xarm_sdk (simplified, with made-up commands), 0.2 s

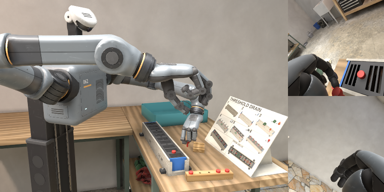R 588 -343 426, 45 22 -87, 79 37 50, 31, tips 17 23 124, 26 71 124, 6 70 124, -13 40 66. L 528 125 123, 1 -2 -100, 18 98 -2, 5, tips 16 -30 107, 25 -59 109, 6 -44 64, -13 -42 57. Base. Camera 645 -904 565, -30 93 -21, 95 30 0
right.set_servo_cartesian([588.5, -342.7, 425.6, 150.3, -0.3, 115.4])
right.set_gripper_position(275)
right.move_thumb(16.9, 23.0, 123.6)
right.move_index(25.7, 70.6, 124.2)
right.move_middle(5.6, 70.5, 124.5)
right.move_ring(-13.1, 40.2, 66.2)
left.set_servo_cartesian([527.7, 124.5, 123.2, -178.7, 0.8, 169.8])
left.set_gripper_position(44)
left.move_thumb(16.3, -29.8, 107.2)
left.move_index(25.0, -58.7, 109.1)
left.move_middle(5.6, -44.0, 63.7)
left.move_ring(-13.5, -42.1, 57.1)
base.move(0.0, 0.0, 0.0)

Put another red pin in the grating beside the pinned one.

right.set_servo_cartesian([588.4, -343.3, 425.5, 150.3, -0.3, 115.3])
right.move_thumb(17.1, 23.2, 123.6)
right.move_index(25.1, 69.9, 124.1)
right.move_middle(5.6, 70.8, 124.4)
right.move_ring(-13.3, 40.0, 66.0)
left.set_servo_cartesian([475.7, 153.6, 127.7, -178.6, 0.2, 153.2])
left.set_gripper_position(0)
left.move_thumb(17.3, -33.8, 105.5)
left.move_index(25.0, -54.8, 107.4)
left.move_middle(5.6, -44.0, 64.1)
left.move_ring(-13.2, -41.3, 57.5)
